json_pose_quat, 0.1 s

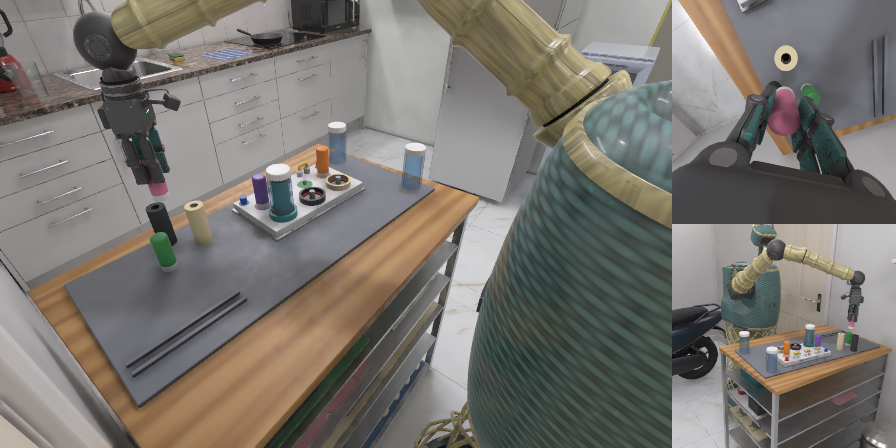R 842 91 211, 1 0 -100, -69 73 -1, 31. Base. Camera 168 403 546, 47 -65 -60, -82 -57 -2
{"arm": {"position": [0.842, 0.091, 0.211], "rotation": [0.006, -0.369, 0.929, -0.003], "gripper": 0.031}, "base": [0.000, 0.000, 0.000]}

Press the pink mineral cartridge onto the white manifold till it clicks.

{"arm": {"position": [0.827, 0.040, 0.222], "rotation": [0.002, -0.369, 0.929, -0.002], "gripper": 0.023}}
